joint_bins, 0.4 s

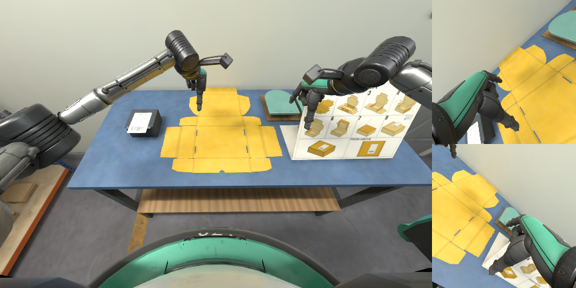R joints 38 71 -32 125 58 -75 41, 453 -263 230, -4 0 -100, 100 8 -4, 72, tips 15 -12 123, 15 105 124, 6 44 74, -10 40 66, -22 39 60. L joints 68 27 -65 92 42 -81 51, 567 47 198, -6 0 -100, -99 10 6, 72, tips 15 12 123, 15 -105 124, 6 -43 74, -10 -40 66, -22 -39 60. Torso joints 319. Base. Head -1 52. Camera 98 -1 565, 58 -1 -82, -1 -100 0

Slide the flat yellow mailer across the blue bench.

148 72 95 71 96 134 106 190 128 128 128 128 128 128 128 128 128 128 128 128 128 128 128 112 135 127 88 134 174 88 191 128 128 128 128 128 128 128 128 128 128 128 128 128 128 128 127 128 128 128 128 128
